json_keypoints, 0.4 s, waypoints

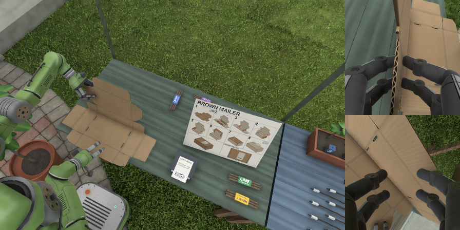R 361 -46 64, 74 2 -67, -56 56 -61, 43, tips 19 -30 146, 18 29 146, -18 29 147, -18 -29 146. L 600 108 145, -6 -70 -71, -98 -8 17, 0, tips 19 6 139, 18 -8 140, -18 -9 141, -18 4 138. Base. Camera 201 -523 1079, 45 17 -88, 42 -91 3
{"right": {"points": [271.3, -49.1, 144.5, 378.3, -64.0, 83.5, 343.0, -28.5, 45.4], "thumb": [18.7, -29.6, 146.4], "index": [18.4, 29.3, 146.5], "middle": [-18.4, 29.2, 146.6], "ring": [-18.4, -29.2, 146.5]}, "left": {"points": [607.6, 192.8, 229.9, 590.2, 107.7, 146.5, 609.8, 109.2, 143.2], "thumb": [18.7, 5.6, 139.0], "index": [18.4, -8.5, 139.8], "middle": [-18.4, -9.0, 140.6], "ring": [-18.4, 4.0, 137.7]}, "base": [0.0, 0.0, 0.000]}

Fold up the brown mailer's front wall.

{"right": {"points": [246.5, -74.2, 109.3, 349.6, -57.9, 44.7, 313.3, -53.8, 8.4], "thumb": [18.7, -24.5, 145.7], "index": [18.4, 22.5, 145.8], "middle": [-18.4, 22.5, 145.8], "ring": [-18.4, -22.5, 145.7]}, "left": {"points": [607.3, 192.3, 227.6, 589.9, 106.8, 144.6, 609.6, 108.5, 141.2], "thumb": [18.4, -1.4, 135.5], "index": [18.4, 4.5, 132.8], "middle": [-18.4, 9.9, 129.8], "ring": [-18.4, -12.7, 128.8]}, "base": [0.0, -0.1, 0.000]}
